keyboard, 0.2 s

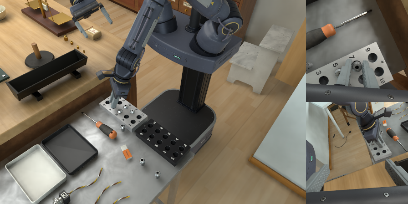R -216 524 916, 59 56 -58, -78 22 -58, 110. L -147 735 686, -32 94 -10, -31 0 95, 20. Camera 787, 2 73 69, 100 -3 0

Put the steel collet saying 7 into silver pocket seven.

L> f8 x6
